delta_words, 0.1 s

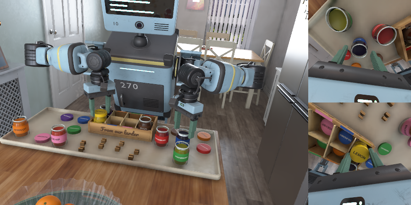R -187 420 866, 0 100 -1, -82 0 -58, 53. L 139 426 766, 0 100 0, -57 0 82, 68. Base. Camera 1409, 3 39 92, 100 -7 0

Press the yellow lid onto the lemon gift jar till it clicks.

R down 17 tipaway 1 close 11 L down 7 B500500500
